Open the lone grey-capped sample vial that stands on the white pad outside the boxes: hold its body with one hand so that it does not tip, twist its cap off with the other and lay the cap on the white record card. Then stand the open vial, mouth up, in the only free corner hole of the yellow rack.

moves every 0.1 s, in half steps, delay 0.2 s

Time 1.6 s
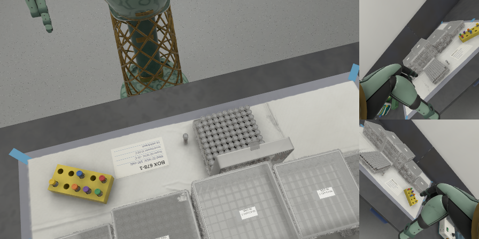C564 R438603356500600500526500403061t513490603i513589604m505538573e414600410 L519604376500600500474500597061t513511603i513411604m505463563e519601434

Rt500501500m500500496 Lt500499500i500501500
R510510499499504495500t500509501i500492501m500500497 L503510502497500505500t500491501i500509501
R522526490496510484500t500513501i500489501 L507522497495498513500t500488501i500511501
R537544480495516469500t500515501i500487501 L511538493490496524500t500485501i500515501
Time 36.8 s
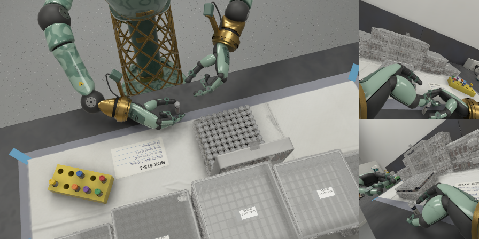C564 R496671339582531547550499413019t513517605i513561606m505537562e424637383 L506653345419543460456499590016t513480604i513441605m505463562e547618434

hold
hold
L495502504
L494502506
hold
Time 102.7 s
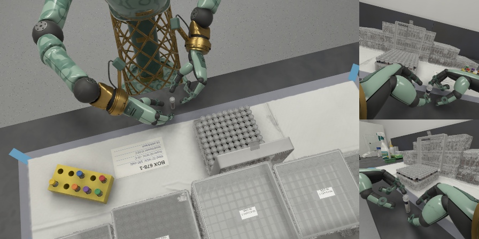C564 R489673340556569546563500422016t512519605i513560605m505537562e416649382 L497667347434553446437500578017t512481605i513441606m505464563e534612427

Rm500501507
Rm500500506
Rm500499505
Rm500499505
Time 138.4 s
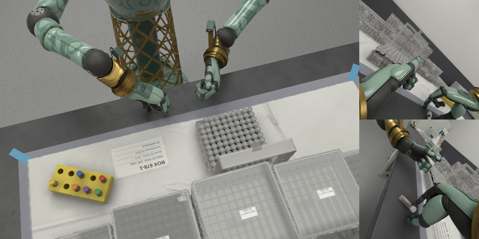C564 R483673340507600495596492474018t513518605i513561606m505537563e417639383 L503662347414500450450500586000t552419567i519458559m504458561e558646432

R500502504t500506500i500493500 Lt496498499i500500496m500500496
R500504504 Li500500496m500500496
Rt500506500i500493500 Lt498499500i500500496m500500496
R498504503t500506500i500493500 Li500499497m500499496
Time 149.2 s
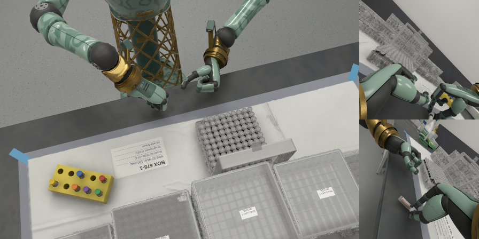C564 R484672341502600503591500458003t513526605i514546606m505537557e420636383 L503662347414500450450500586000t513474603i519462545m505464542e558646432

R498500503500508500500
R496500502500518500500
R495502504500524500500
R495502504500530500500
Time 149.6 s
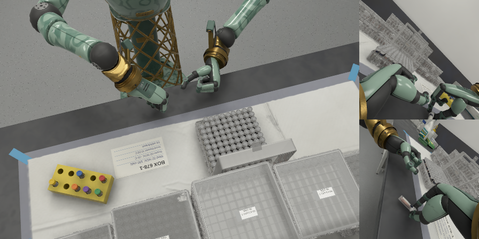C564 R484672341502600503590500456003t513526605i514547606m505537557e420636383 L503662347414500450450500586000t513474603i519462545m505464542e558646432

R495504501500534500500
R495502501500532500500
R496502502500528500500
R496504502500522500500e505502499
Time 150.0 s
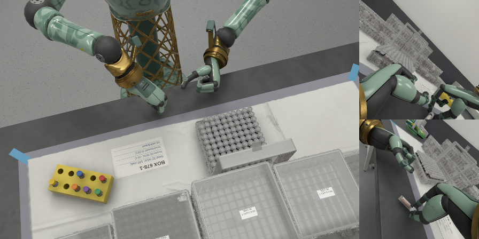C564 R483672341502600503578500437003t513526605i514547606m505537557e418633384 L503662347414500450450500586000t513474603i519462545m505464542e558646432

R496504502500514500500
R496506502
R498504503500502500500
R498502503t500505499m500500501
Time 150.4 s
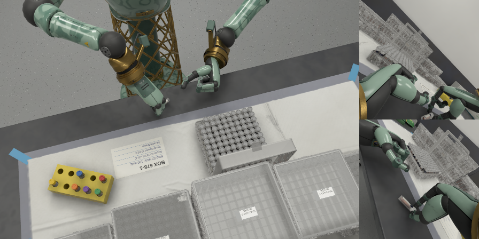C564 R483673341502600502566500425003t513526605i514547606m505537557e418631385 L503662347414500450450500586000t513474603i519462545m505464542e558646432

hold
hold
Rt500504499i501495499
Rt500502500i500498500
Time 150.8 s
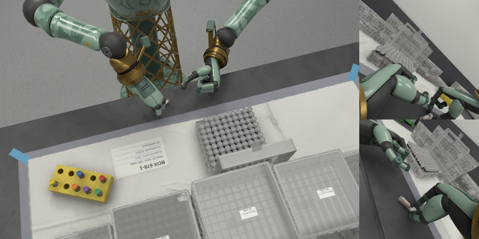C564 R483674341502600502566500425003t513526605i514547606m505537557e418631385 L503662347414500450450500586000t513474603i519462545m505464542e558646432

Rt500499500i500501500
Rt500498500i499502500
Rt501497499i500503499
Rt501496500i500504500
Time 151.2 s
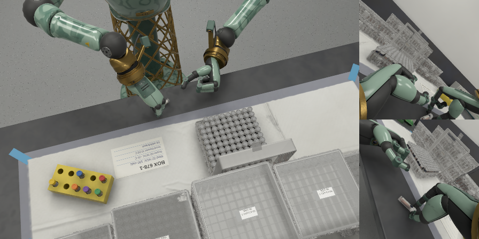C564 R483674341502600502566500425004t513525605i514547606m505537558e418631385 L503662347414500450450500586000t513474603i519462545m505464542e558646432

Rt500493500i500511500m500500502
Rt499497500i499509500
Rm500500502
Rm500500502
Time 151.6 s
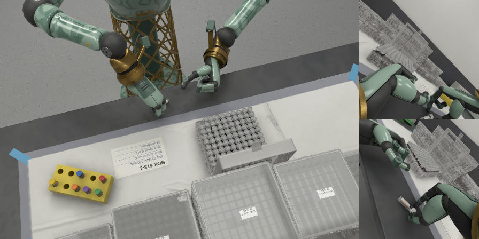C564 R483674341502600502566500425011t514521605i513552606m505537558e418631385 L503662347414500450450500586000t513474603i519462545m505464542e558646432

Rm500500502
hold
Rm500500501
Rm500500501
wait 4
R495502504504500493500
R493502503508502486500
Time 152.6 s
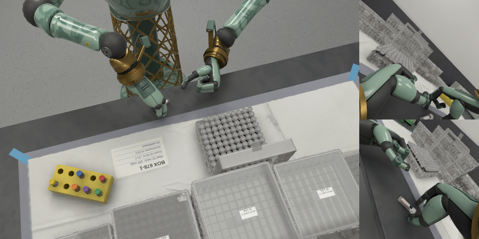C564 R483674341502600502566500425015t513520605i513559606m505537562e418631385 L503662347414500450450500586000t513474603i519462545m505464542e558646432

R492502502511502481500
R492502502512502477500
R492502502514502473500
R492504502515500474500
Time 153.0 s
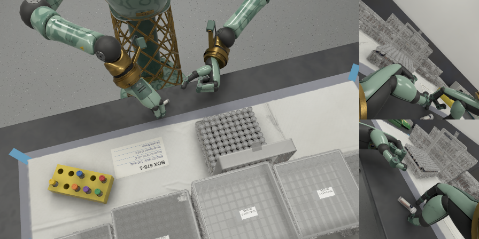C564 R483674341511599508565499424015t513520605i513559606m505537562e415633384 L503662347414500450450500586000t513474603i519462545m505464542e558646432

R493504503512500479500
R493504503509500485500
R496504502505500491500
hold
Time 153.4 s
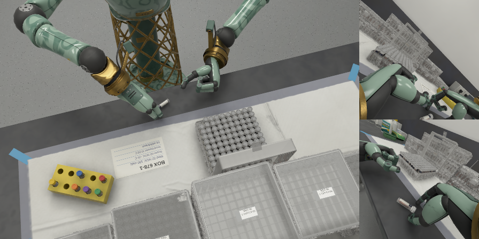C564 R482674341529594518564495423014t513521604i513559606m505537562e409638384 L503662347414500450450500586000t513474603i519462545m505464542e558646432

R500504504
Rt499498501
Rt499502501i500495500
R501506505t499504500i500494500
R504508505t499505500i500494500
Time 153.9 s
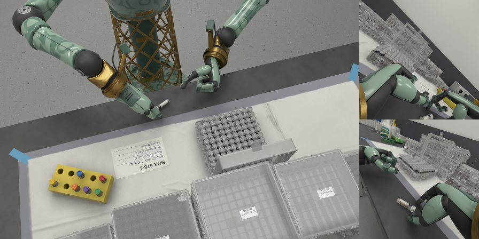C564 R482674341533592520564494423013t513522604i513558606m505537562e408639384 L503662347414500450450500586000t513474603i519462545m505464542e558646432

Rt500506500i501493500
Ri501494500
Rt500506500i501493500
R503508502497502501500t500507499i501493499
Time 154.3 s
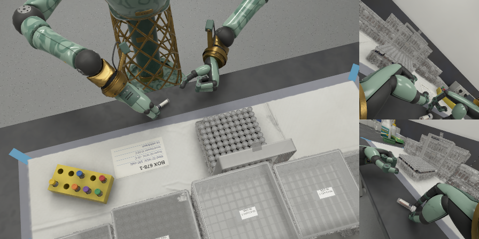C564 R481674341533592520564494423006t513525605i513551606m505537562e409639384 L502662348414500450450500586000t513474603i519462545m505464542e558646431

Rt499504499i500496499
R502508504500500500500t500508497i501493497m500500498 L501500503
Rm500500497
R502508504i501494498
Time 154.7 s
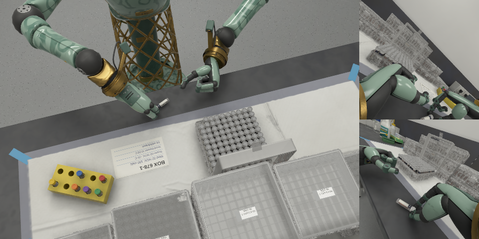C564 R482674341533593519563493423003t513526605i513548606m505537562e408639384 L502662348414500450450500586000t513474603i519462545m505464542e558647431

Rt500507498m500500497
hold
hold
Rm500500498
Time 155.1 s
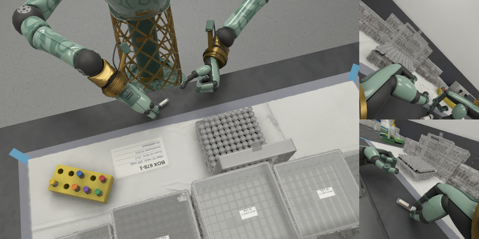C564 R482674341533592519563494423002t513527604i513548606m505537559e408639384 L502662348414500450450500586000t513474603i519462545m505464542e558646431

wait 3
R502504504
hold
R502502504
R502500504
R502496504
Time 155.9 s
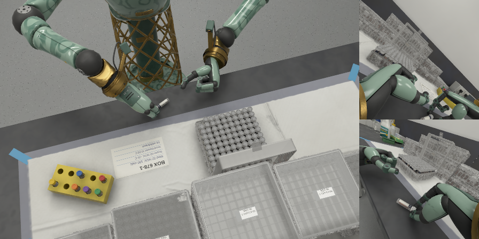C564 R482674341533592519563494423002t513527604i513548606m505537556e408639384 L502662347414500450450500586000t513474603i519462545m505464542e558646431

R500492504t500505499i501494498
R500490504i501495498
hold
Rm500500501
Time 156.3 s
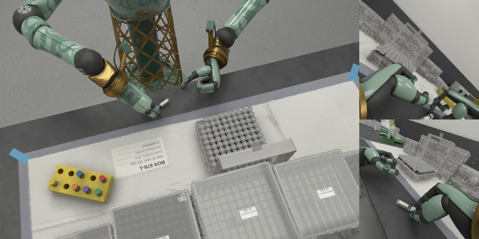C564 R482673341533592519563494423002t513527604i513548606m505537556e408638384 L503662347414500450450500586000t513474603i519462545m505464542e558646432

hold
R498500503
hold
R498498503505500496500
R498498503509500489500
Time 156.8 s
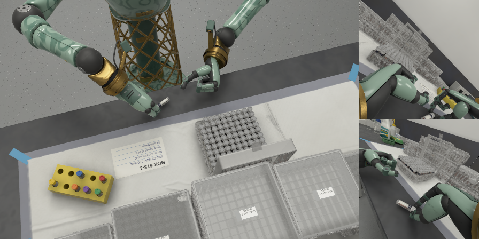C564 R482672341533592519563494423002t513527605i514547605m505537557e408638384 L503662347414500450450500586000t513474603i519462545m505464542e558646432

R498498503515502483500t500505499
R496498502519504481500i500496499
R496498502520502479500t500504499
R498498503520502479500m500500501
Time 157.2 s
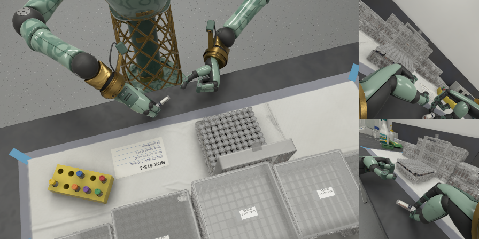C564 R482672341543586528561495421002t513527605i513548606m505537557e407641384 L503662347414500450450500586000t513474603i519462545m505464542e558646432

R498498503521504477500
R498498503521504477500t501504499
R498498503520502479500
R498498503518502478500e507534497 Le498502496
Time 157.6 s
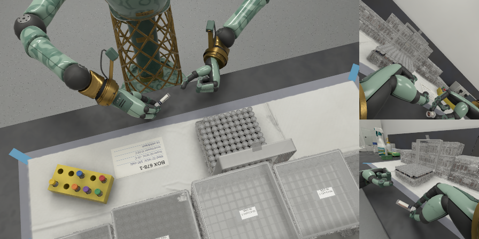C564 R483671342555574538559497420003t513527605i513548606m505537558e406645384 L503662347414500450450500586000t513474603i519462545m505464542e558646432

R500498504516502481500
R500500504512502488500
R500500504506500494500
hold
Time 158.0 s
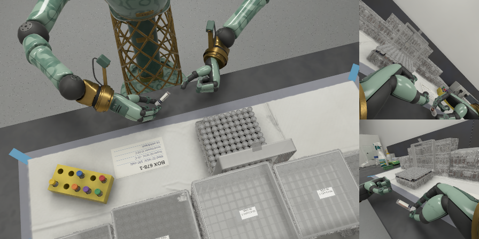C564 R483670342565560546558500419003t513527605i513548606m505537558e406651383 L503662347414500450450500586000t513474603i519462545m505464542e558646432

R500498504
hold
hold
hold
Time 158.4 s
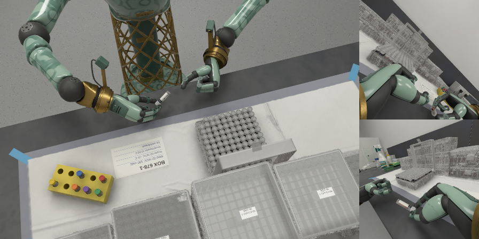C564 R483670342566558547558500419003t513527605i513548606m505537558e406651383 L503662347414500450450500586000t513474603i519462545m505464542e558646432

hold
hold
R501500505
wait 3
R494500506499510502500t500505499i501494498
R491500507497522505500
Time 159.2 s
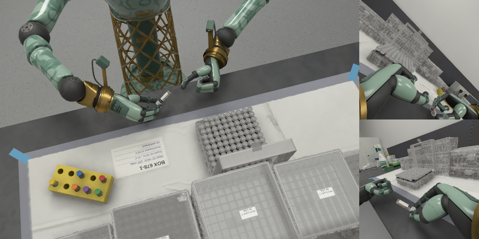C564 R483670342566558547558500419003t513527605i513548606m505537558e406651383 L503662347414500450450500586000t513474603i519462545m505464542e558646432

R488498509495528509500
R486498508494532510500m500500499
R486500508495536513500
R486500508496536514500e487450513
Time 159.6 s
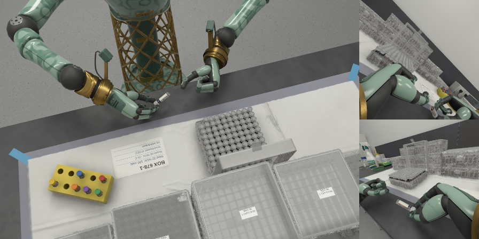C564 R481670342570563534544500410002t513527605i513547606m505537558e400648385 L502662347414500450450500586000t513474603i519462545m505464542e558646432

R488498509496534514500e496454511
R488500509498536515500e505460508
R488500509499536513500
R489500507499536513500
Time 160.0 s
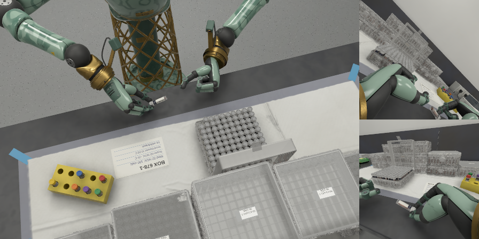C564 R478670343569572511515500401003t513527605i513547606m506537557e396635389 L503662347414500450450500586000t513474603i519462545m505464542e558646432

R488500504501536514500
R488500504501536514500
R489500507501536514500
R489500507503536514500
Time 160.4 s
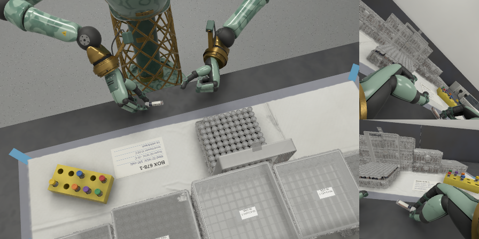C564 R475671343561579493488500401003t513527605i513547606m506537557e399630390 L503662347414500450450500586000t513474603i519462545m505464542e558646432

R490500505503536514500
R490500505505536515500
R490500505506534513500
R488500504506534513500
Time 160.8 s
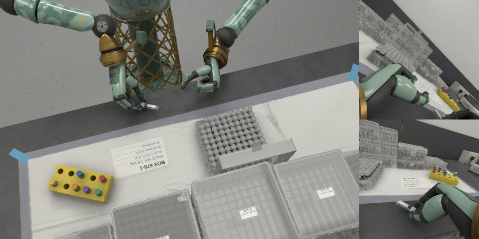C564 R472671343548585480461500408003t513527605i513547606m506537557e407625389 L503662347414500450450500586000t513474603i519462545m505464542e558646432

R488502504504536509500
R487502506502536504500e538502495
R487502506502534501500
R488502504502534501500
